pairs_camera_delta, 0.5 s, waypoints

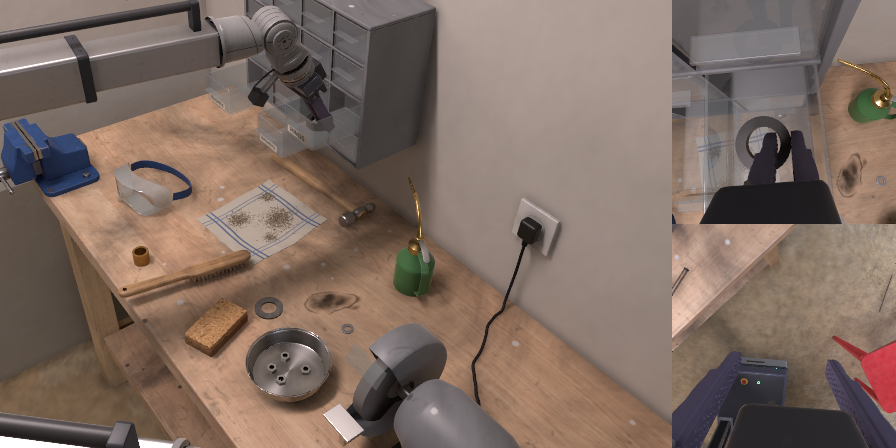R -30 387 642, -5 76 65, -11 64 -76, 80. L -21 -191 1272, 32 49 81, 63 53 -57, 12. Camera 995, 5 -76 -65

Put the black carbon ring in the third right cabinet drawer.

R: position x=+0 y=+0 z=+0 | L: position x=+1 y=+7 z=+8 rotation rx=-3.8 ry=-3.0 rz=+3.3 grip=+15
